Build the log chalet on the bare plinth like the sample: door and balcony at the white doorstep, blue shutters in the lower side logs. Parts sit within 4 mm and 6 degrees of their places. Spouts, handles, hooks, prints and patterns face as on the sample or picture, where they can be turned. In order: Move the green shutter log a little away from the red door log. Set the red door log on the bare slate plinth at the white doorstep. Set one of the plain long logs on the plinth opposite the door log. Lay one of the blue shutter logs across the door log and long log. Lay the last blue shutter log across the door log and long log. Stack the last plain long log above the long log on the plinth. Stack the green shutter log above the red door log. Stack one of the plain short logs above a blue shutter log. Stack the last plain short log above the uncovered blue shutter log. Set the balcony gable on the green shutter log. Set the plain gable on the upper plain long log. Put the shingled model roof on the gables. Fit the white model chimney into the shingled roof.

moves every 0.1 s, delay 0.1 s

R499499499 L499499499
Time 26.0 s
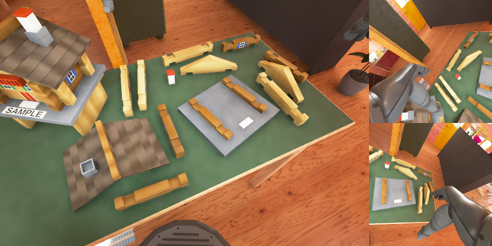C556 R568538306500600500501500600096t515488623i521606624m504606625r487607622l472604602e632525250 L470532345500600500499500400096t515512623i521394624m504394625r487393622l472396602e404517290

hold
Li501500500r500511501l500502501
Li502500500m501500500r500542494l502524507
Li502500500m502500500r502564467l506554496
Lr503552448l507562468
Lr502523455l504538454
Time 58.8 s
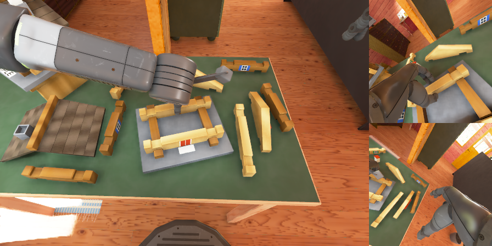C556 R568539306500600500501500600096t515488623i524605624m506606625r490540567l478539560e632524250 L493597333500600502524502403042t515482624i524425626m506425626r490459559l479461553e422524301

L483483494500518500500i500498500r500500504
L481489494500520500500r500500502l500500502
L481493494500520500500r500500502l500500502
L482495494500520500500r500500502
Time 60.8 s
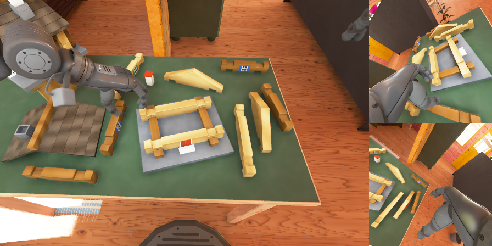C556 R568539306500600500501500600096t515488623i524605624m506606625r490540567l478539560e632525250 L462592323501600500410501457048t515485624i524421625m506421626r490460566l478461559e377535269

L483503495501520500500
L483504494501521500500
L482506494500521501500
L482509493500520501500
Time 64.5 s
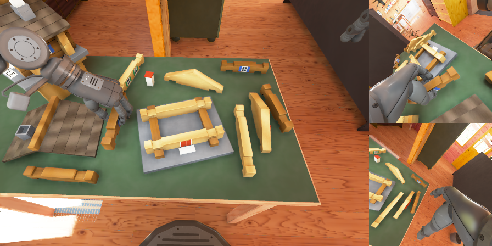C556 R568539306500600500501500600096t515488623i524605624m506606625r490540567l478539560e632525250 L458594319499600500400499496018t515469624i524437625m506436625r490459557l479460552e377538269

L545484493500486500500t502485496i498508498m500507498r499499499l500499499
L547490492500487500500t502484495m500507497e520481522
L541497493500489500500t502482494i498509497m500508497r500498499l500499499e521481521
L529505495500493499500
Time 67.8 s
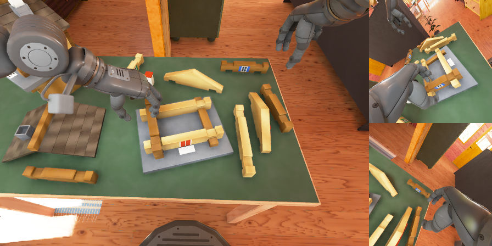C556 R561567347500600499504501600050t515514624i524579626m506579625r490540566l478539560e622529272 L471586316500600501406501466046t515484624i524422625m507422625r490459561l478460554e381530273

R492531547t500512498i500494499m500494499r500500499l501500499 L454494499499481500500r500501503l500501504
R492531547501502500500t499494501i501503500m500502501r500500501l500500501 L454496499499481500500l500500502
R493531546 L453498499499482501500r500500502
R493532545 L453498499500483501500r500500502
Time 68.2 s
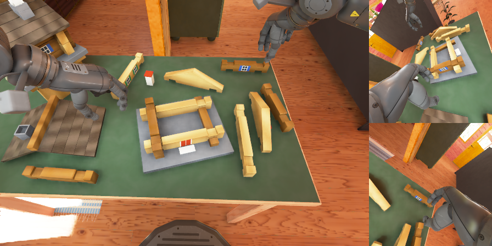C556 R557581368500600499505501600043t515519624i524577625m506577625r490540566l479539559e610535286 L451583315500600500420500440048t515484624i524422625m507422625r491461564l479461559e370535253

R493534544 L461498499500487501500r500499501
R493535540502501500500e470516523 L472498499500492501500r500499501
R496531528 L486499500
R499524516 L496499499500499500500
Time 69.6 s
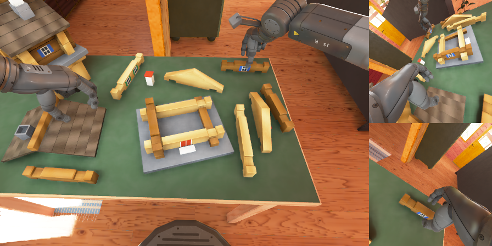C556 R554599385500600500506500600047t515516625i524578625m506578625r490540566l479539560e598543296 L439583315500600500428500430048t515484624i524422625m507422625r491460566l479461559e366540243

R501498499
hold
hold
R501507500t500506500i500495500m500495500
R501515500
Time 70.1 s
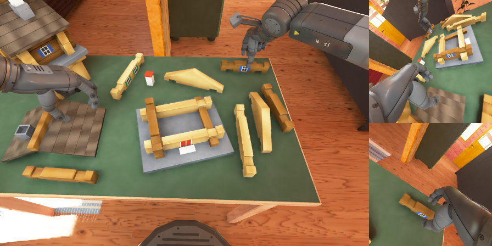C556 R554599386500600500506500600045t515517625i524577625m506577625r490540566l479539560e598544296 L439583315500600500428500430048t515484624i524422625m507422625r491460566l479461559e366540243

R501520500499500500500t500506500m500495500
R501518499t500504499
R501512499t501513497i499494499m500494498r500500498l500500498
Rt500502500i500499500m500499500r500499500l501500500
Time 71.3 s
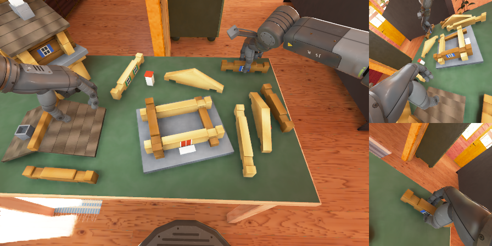C556 R555607386500600499506501600022t516528625i524565626m506565626r490540566l479539560e598547296 L439583315500600500428500430048t515484624i524422625m507422625r491460566l479461559e366540243

Rt501517495i499493498m500492497r500500498l500500498
Rt502528489i498488495m500488494r500500497
Rt502528489i498487495m500487494l501500497
R500496499t502526490r500500497
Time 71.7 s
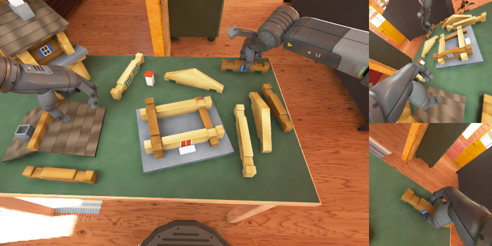C556 R555607386500600499506501600017t516532624i523564625m507564625r490540563l478539558e598547296 L439583315500600500428500430048t515484624i524422625m507422625r491460566l479461559e366540243

R500493499r500500497l501501498
R499485497500501500500t502524491l501501498
R497476493500503500500t502523491i499488496m499488495r500500497l500500498
R492470486501507500500t502522492i499489497l500500498
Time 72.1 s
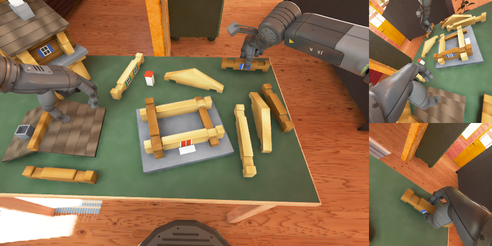C556 R554602385500600499508501600017t516531624i524564625m507564625r490540560l479540555e598544296 L439583315500600500428500430048t515484624i524422625m507422625r491460566l479461559e366540243

R485472476500512500500t502521493m499489496r500501497l500500498
R481478469500516500500t502520493i498490497l500501498
R480484467500518500500t502519494m499490496r500501498l500501498
R480490468500519500500t502518494i498491497r500501498
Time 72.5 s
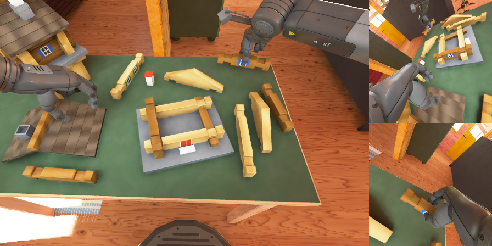C556 R548594376500600500525500597018t516531624i524564625m507564625r490541558l478541553e599540295 L439583315500600500428500430048t515484624i524422625m507422625r491460566l479461559e366540243

R480492469500520500500t501517494m499491496l500501499
R480494469499520500500t501517495r500501499l500501499
R482495470499519500500r499502499
R482496471499519500500t502519493i499490497m500490496
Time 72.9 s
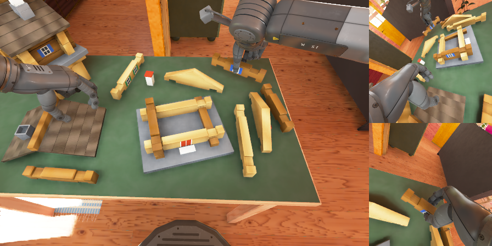C556 R539591362500600500552500585018t516531624i523564625m506563625r490542556l478542551e594536297 L439583315500600500428500430048t515484624i524422625m507422625r491460566l479461559e367540243

R482495471500519500500
R482495472500519500500e479493508
R482495471499519500500t502521493e476487507
R482495471499520500500t502522493i499489497m499489496e474479505
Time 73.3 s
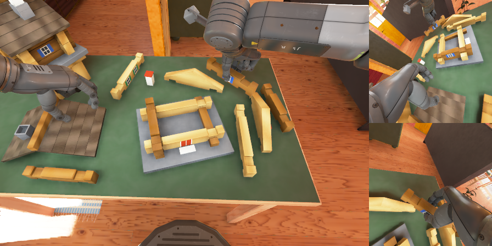C556 R532589351500600500573500568018t516531624i523564625m506563625r490543556l478542551e585532300 L439583315500600500428500430048t515484624i524422625m507422625r491460566l479461559e367540243

R482495470500519500500t502523492e472474503
R481496469500519500500e470475502 L501499499
R480496468500519500500t501521493e470475500
R479498467499519500500t501519494i498490497m500490496e467475499
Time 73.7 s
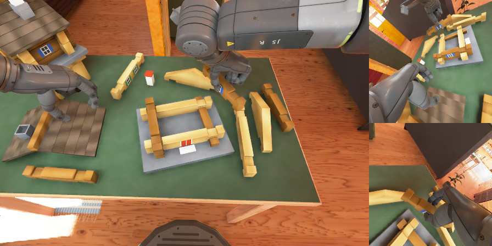C556 R524588339500600501588500547018t516531624i524564625m506563625r490543556l478542551e574522301 L439583315500600500428500430048t515484624i524422625m507422625r491460566l479461559e367540244

R478501464499519500500t501518494i499491497m500491496e467479498 Le500501500
R480505468500516500500t501517494e472490500
R486508476500511500500t501516495i499492498m500492497
R493509486499506501500
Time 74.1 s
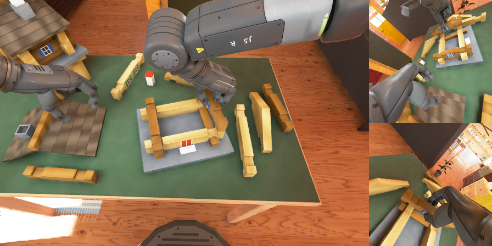C556 R517590327501600501596499526018t516531624i524564625m506563625r490543556l478542551e564518301 L439583315500600500428500430048t515484624i524422625m507422625r491460566l479461559e367540244

R497507493t501517495
hold
R500500499
hold
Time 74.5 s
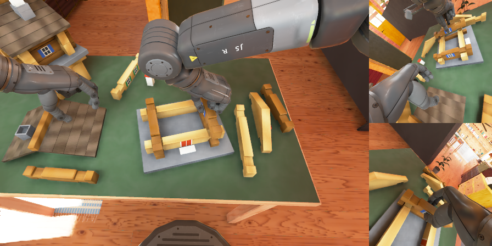C556 R516592325500600500597500524018t516531624i524564625m506564625r490543556l478542551e563519301 L439583315500600500428500430048t515484624i524422625m507422625r491460566l479461559e367540244

Rt501515496
Ri499493498
Rm500493497
R501501500501499499500t501514496
R501504500501498499500i499494498
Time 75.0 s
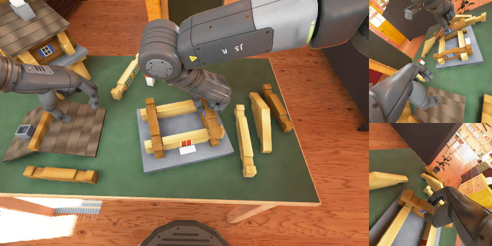C556 R516592325500600500597500525018t516530624i524564625m507564625r490543556l478542551e562519301 L439583315500600500428500430048t515484624i524422625m507422625r491460566l479461559e367540244

R501508499t501513496
R501511499500499500500
R501512499
R501512499t501515495
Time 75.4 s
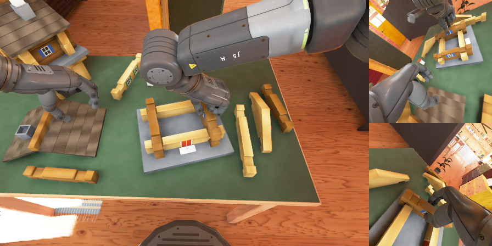C556 R516597325501600500596499526018t516530624i523564625m507563625r490543556l478542551e562521302 L439583315500600500428500430048t515484624i524422625m507422625r491460566l479461559e367540244

R501508499t501516495i499493498
R501505499m499492497
Rt501518494i499491497
Rm499491496
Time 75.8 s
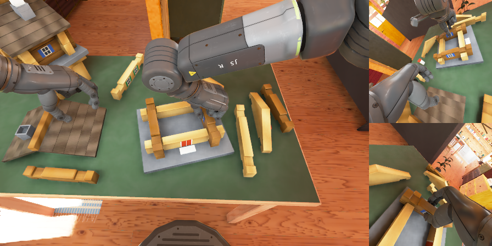C556 R516599325501600500596499526018t516530624i524564625m506564625r490543556l478542551e561523303 L439583315500600500428500430048t515484624i524422625m507422625r491460566l479461559e367540244

hold
Rt501519494
Rt502520493i499491497m500490496
Rt501510497i500495498m500495498
R501499499t500499500i499500500m499500500
Ri500501500m500501500
R500498499t500499500i500502500m500502500
R500496499t500499500i500502500m500502500
R501492499t500498500i500503500m500503500
R501486499t500493500i500506500m500506500r500498504l501498502
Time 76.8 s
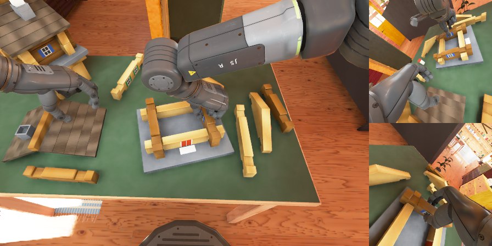C556 R516599325501600500596499526023t515528624i524566625m506566625r490543556l478542551e561523303 L439583315500600500428500430048t515484624i524422625m507422625r491460566l479461559e367540244

R502478499l500499503
R509474495500502500500r500498507l501498506
R522474488500506500500r500500504l500499504e515474488
R534484482500510500500r500500504e522474486
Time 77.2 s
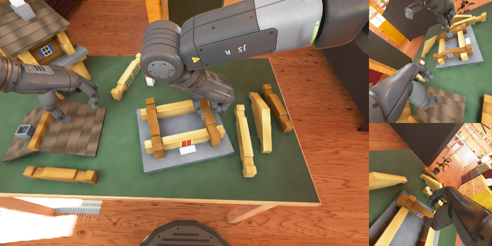C556 R519589323501600500597499523035t515522624i524572625m506572625r490541562l478540556e566516300 L439583315500600500428500430048t515484624i524422625m507422625r491460566l479461559e367540244

R541498477500513500500l500500502e527477485
R544512476500514500500r500500502e527487488
R543520477500514500500r500500502l501500502e527497492
R535524481499512500500e524506497
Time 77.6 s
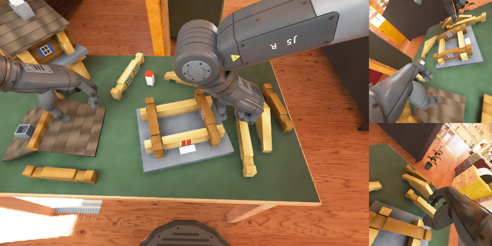C556 R536592315500600501600500505035t515522624i524572625m506572625r490541565l478540558e576509295 L439583315500600500428500430048t515484624i524422625m507422625r491460566l479461559e367540244

R522522488499507500500r500499501
R510517494500503500500l500500501
R504508497500501500500
hold
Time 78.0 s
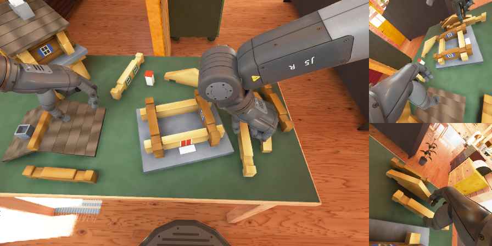C556 R542599311500600500600500498035t515522624i524572625m506572625r490540566l478539559e580513295 L439583315500600500428500430048t515484624i524422625m507422625r491460566l479461559e367540244

hold
hold
R500507500
R500514500
R500519500
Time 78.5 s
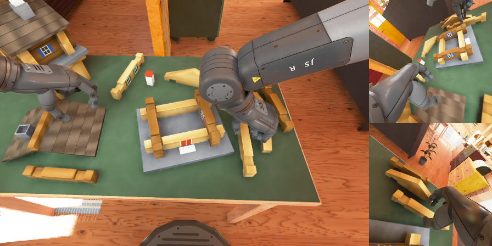C556 R542601312500600500600500498035t515522624i524572625m506572625r490540566l478539560e580514297 L439583315500600500428500430048t515484624i524422625m507422625r491460566l479461559e367540244

R501517500
R501511499
R501504499
hold
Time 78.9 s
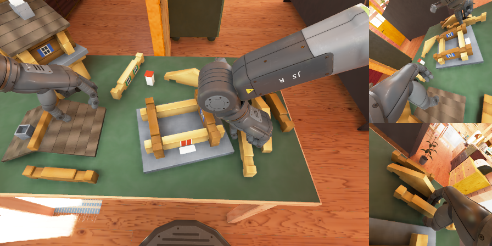C556 R541607312500600500600500498035t515522624i524572625m506572625r490540566l478539560e579517298 L439583315500600500428500430048t515484624i524422625m507422625r491460566l479461559e367540244

hold
Rt500503500i500499500m500498500
Rt500508500i500493500m500492500
Rt500502500i500498500m501500500
Rt500511497i499495499m500495498r500500499l501500499
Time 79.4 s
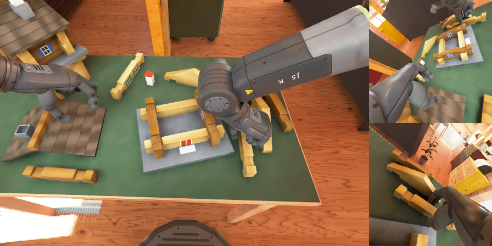C556 R541607312500600500600500498030t516524624i524570625m506569625r490540566l478539560e579517298 L439583315500600500428500430048t515484624i524422625m507422625r491460566l479461559e367540244

Rt499501500i500499500m500498500r500500501l501500500
Rt499502501i500497501m500496501
Rt500495501m500502501r500500501
Ri500496500
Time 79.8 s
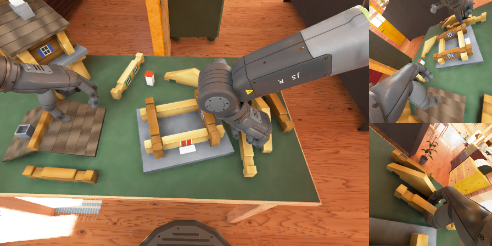C556 R541607312500600500600500498023t515529624i523567625m506566625r490540566l479539559e579517298 L439583315500600500428500430048t515484624i524422625m507422625r491460566l479461559e367540244

Rt501512497i499494498m500493498r500500499l500500499
Rt503529490i498488495m499484494r500500497l500500497
Rt505541481i498482492m499479490
Rt505539481i498480492m499481491r500500497
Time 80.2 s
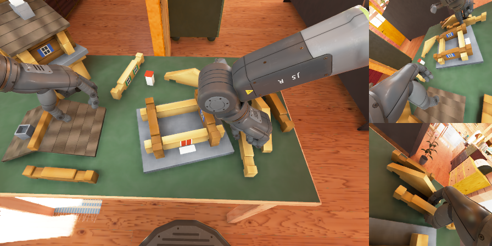C556 R541607312500600500600500498018t515531624i523564625m506563625r490540564l479540558e579517298 L439583315500600500428500430048t515484624i524422625m507422625r491460566l479461559e367540244

Rt504536483i498481493m499482492r500500497l501501498
R501495499t504534484i497483493m499483492l501501498
R501490499t503531486i497485494m499485493r500500497l501501498
R499479500t503526489i498488496m500487494r500500497l500500498
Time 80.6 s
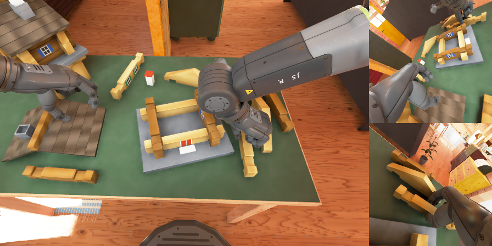C556 R542606312500600500600500498017t515531624i524563625m506563625r490540561l479540555e579517298 L439583315500600500428500430048t515484624i524422625m507422625r491460566l479461559e367540244

R497470500500499500500t502523491m500488495l500500498
R494467502500493500500t502521493i498489497m500489496r500501497l500500498
R492471504500485500500t502520493i498490497m499490496l500501498
R489476505500481500500t502519494e497485493
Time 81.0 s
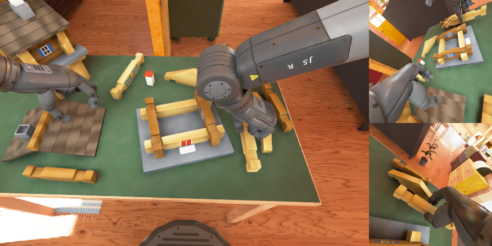C556 R540595312500600500600500505018t515531624i523563625m507564625r490540558l479541553e580510294 L439583315500600500428500430048t515484624i524422625m507422625r491460566l479461559e367540244

R487480506500480500500t502518494i499491497m499491496r500501499l500501499e494486494
R485484506500480500500
R485487507501480500500t502520493i499490497m500490496r500501499
R485489507501481501500t502522492i499489496r500501499l500500499
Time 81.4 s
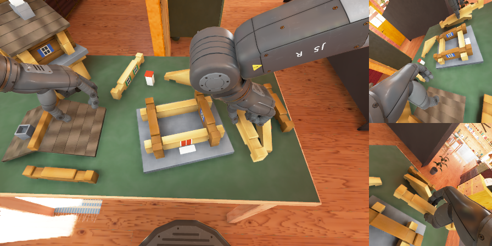C556 R535589315500600500596500528018t515531624i523563625m506563625r490541557l478542552e578507293 L439583315500600500428500430048t515484624i524422625m507422625r491460566l479461559e367540244

R485491507500481501500t502524491i498488496m500489495
R485493506500480500500m499488495r499501499
R484494507500480500500
R484495507500480500500
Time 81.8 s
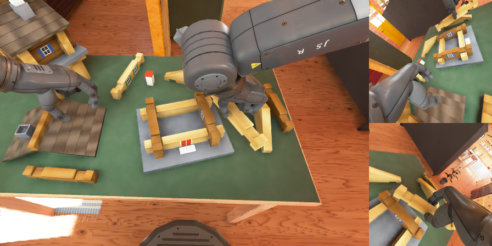C556 R528585318500600500585500553017t515531624i523563625m507563625r490542556l478542551e577505292 L439583315500600500428500430048t515484624i524422625m507422625r491460566l479461559e367540244

R485495507500481500500
R485496506501480501500
R485497506501480501500e500499499
R485498506500480500500e500498499
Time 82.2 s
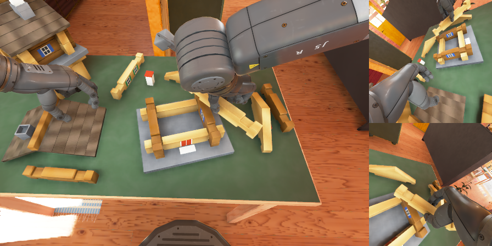C556 R521584321500600500564500577017t515531624i523563625m506563625r489543556l478542551e577505292 L439583315500600500428500430048t515484624i524422625m507422625r491460566l479461559e367540244

R485498507500481500500
R485497507500481500500
R485498507500480501500
R484498507500480501500
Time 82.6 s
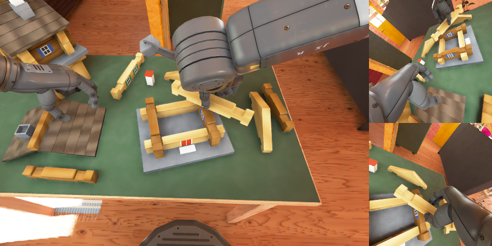C556 R514583324501600500541500591017t515531624i523563625m506563625r489543556l478542551e577505292 L439583315500600500428500430048t515484624i524422625m507422625r491460566l479461559e367540244

R484499507501480501500
R483499507501481500500
R483499508500481500500
R482499509500480500500
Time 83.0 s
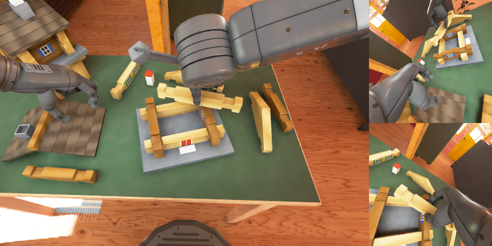C556 R508583327500600500518500598017t515531624i523563625m506563625r489543556l478542551e578507293 L439583315500600500428500430048t515484624i524422625m507422625r491460566l479461559e367540244

R481501509500480501500
R480503509500481501500
R479505508500482501500
R483507507501486501500
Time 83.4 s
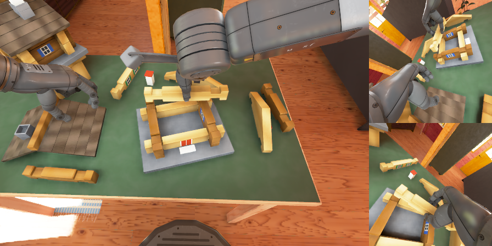C556 R499584331500600499488501599017t515531624i523563625m506563625r489543556l478542551e577512296 L439583315500600500428500430048t515484624i524422625m507422625r491460566l479461559e367540244

R489508505501490500500
R495507502500495500500
R498504500
Rt501523492i499489497
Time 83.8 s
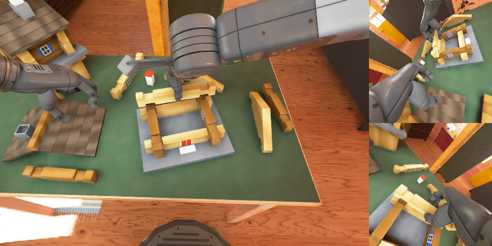C556 R495587333500600500475500597017t515531624i523563625m506563625r489543556l478542551e576514297 L439583315500600500428500430048t515484624i524422625m507422625r491460566l479461559e367540244

R501500499
hold
hold
Rt501521493i499490497m500490496
